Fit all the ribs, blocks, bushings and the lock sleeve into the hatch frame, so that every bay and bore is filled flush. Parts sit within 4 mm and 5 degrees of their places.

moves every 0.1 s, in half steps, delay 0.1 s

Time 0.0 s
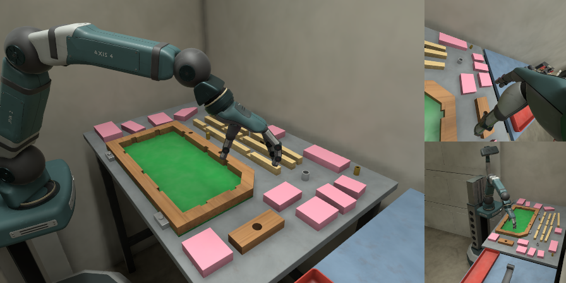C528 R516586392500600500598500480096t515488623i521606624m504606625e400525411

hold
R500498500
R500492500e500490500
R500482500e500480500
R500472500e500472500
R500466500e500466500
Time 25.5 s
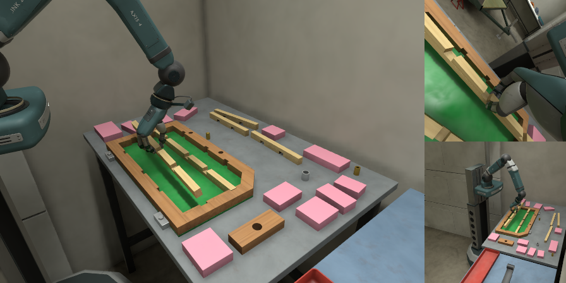C528 R451608447504597525420518443013t514532624i518559626m504560625e423477438

R516480490502490528500
R512488493503492521500
R508500497503494512500
R503510499
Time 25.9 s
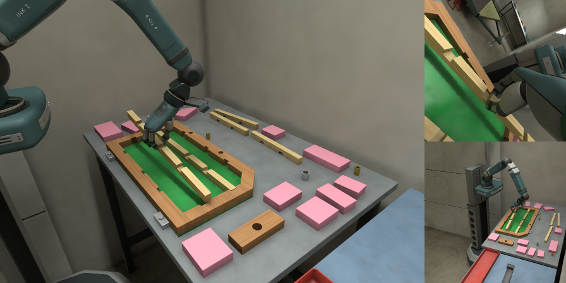C528 R453603445482595527422503437013t514532624i518559626m504560625e428483437

R499524502
R497536505498500499500
R494546508496500498500
R493552510497500496500
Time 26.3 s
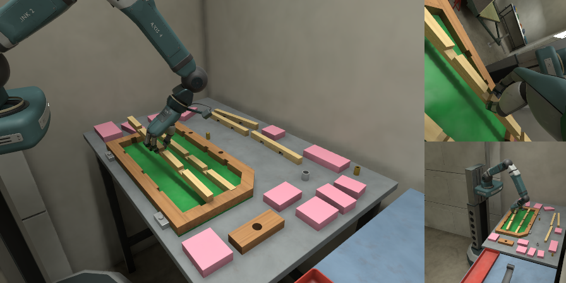C528 R453608445480594527423501436013t514532624i518559626m504560626e431487438

R492538507500500491500
R493516501502500486500
R493502497506500478500
R491502496507502472500
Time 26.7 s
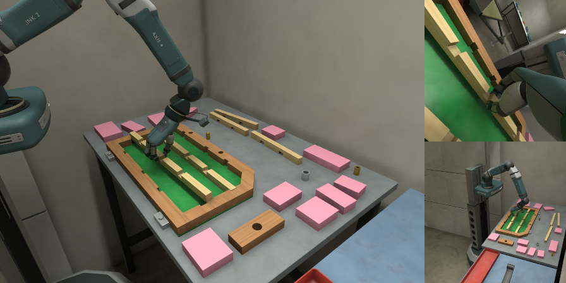C528 R452616447486595526423506437013t514532624i518559626m504560626e432490440

R493500497506502474500
R495500497505500480500
R496502498503500488500
R497504501
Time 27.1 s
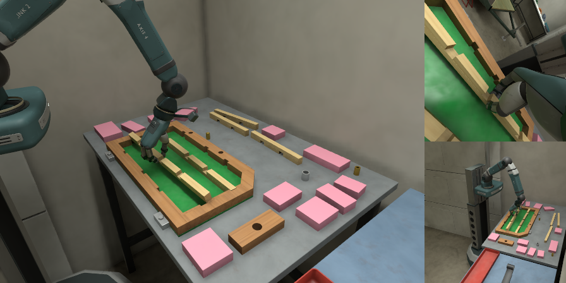C528 R451616446504595531425523438013t514532624i518559626m504560626e427482438

R494504504
R489504504
R492504498499500502500
R495504493499498506500
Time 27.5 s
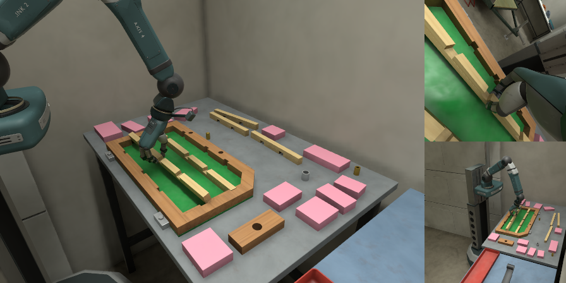C528 R451616446506595531425525438013t515532624i518559626m504560625e426481438

R498504495498498513500
R499504497497498516500
R500502500497498516500
R497502501495500515500
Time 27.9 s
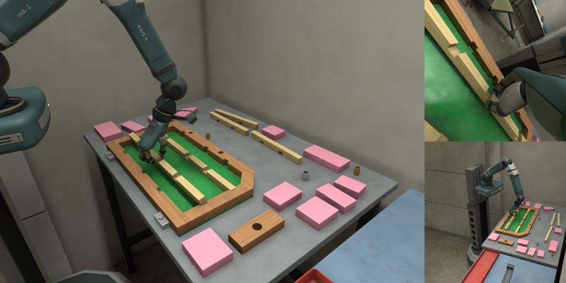C528 R450617445498595530424519437013t515531624i518559626m504559625e428484438

R497504501497500512500
R497506501497498510500
R497506501498498508500
R497506501498500508500
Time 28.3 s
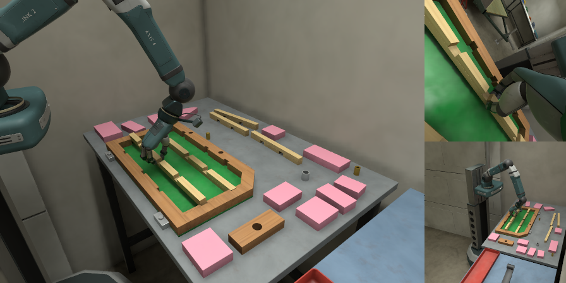C528 R450618445490595528423511437013t515531624i518559626m504559625e431488439

R497508501497500507500
R497510501497500505500
hold
hold
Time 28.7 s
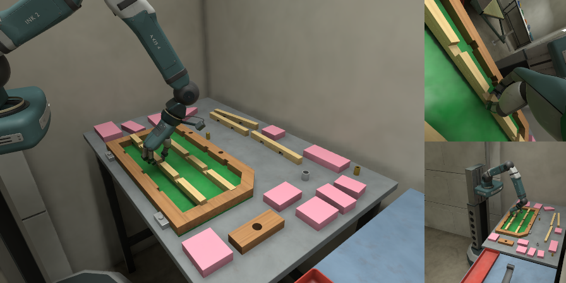C528 R450619446486595527423506437013t515531624i518559626m504559625e432491439

hold
R497506501500500504500
R500512500499500506500
R500514500499500506500
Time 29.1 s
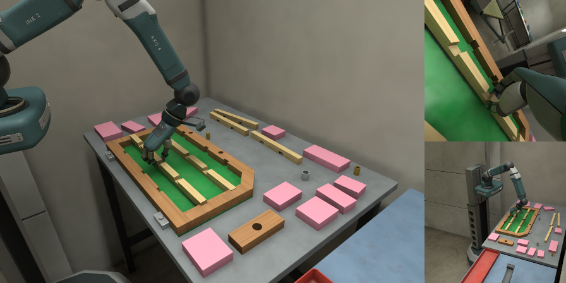C528 R450620446485595526423505437013t515531624i518559626m504559625e433492440

R500514500498500504500t501520494i502484494m500495498
R500508500498500504500t500507498i501495498m500498499
Rt500499500i499501500m500501500
Rt500497500i499503500m500503500
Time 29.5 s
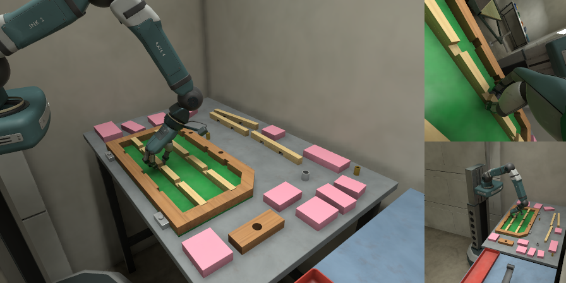C528 R450622446482595525422502437014t515530625i520559626m504559626e435495440

Rt500496500i499505500m500505500
Rt500494500i500509500m500508500
Rt500496500i501507500m500506500
Rt500499500i502503500
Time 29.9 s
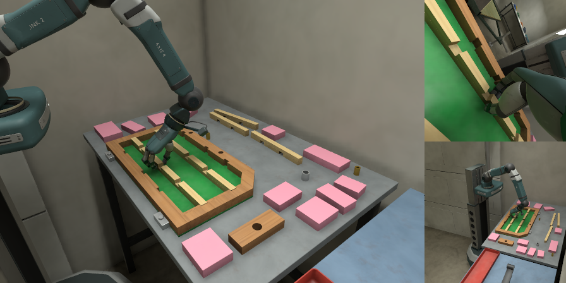C528 R450622446481595525422502437024t515526625i519565626m504565626e435495440

Rt500502500
hold
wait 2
R500498500
Ri501500500
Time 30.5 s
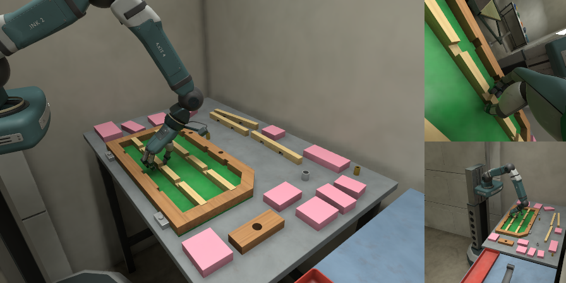C528 R450622446481595525422502437027t515526625i520568626m504568626e435495440

hold
hold
R500486500
R500472500
R500468500
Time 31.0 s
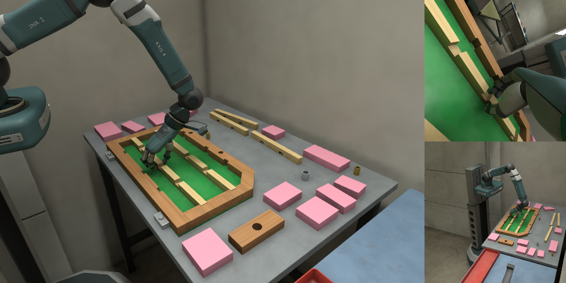C528 R450621446481595525423502437027t515526625i521568626m504568626e434494440

R498472499500500500500
R500482500
hold
hold
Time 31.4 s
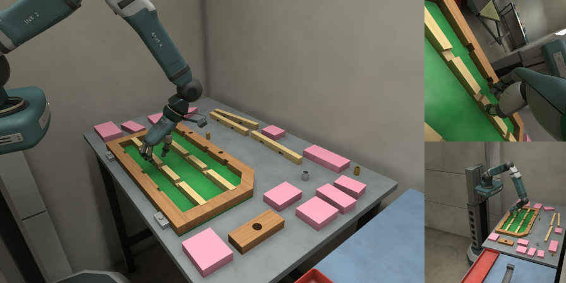C528 R450615446482595525422502437027t515526625i521568626m504568626e432490439

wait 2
Rt500496501i499505501m500496497
Rt500485502i498518502m500484486
Rt500472500i496527500m501479470
Rt500468498i495530497m502481459
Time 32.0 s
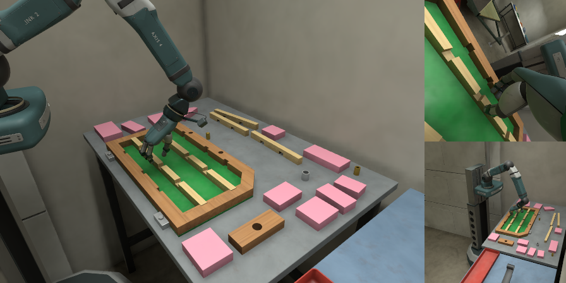C528 R450615446482595525423502437032t515521626i521575627m504562621e432490439

Rt500476497i496521496m502491465
Rm501498480
hold
Rm500500497
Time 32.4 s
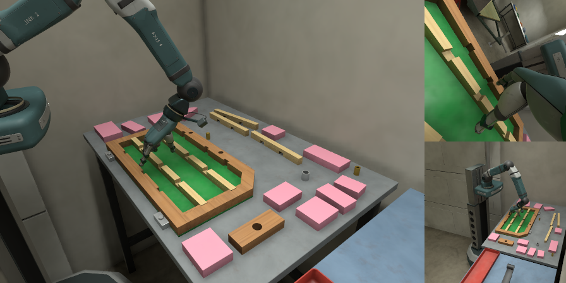C528 R450615446482595525423502437069t515490624i516605624m506543577e432490439

R500498500t500509501i499495501m500500499
R503490504503496499500t500516501i499489501
R509478509508490497500i500487501
R519456525517478493500t500511500i500487500
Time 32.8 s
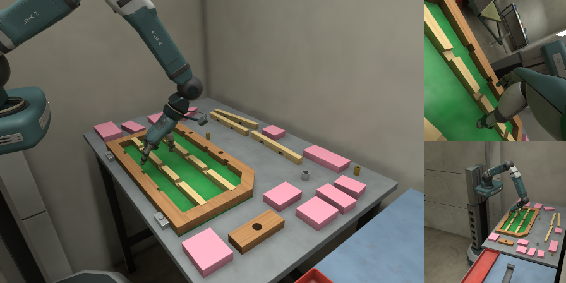C528 R451613446482595527424503435055t515500625i515597625m506544574e432489439

R532440540528464489500t500512500i500487500
R543448554536450486500t500514500i500487500
R552468563539440483500t500513500i500487500
R557486567540434481500t500510500i500488500
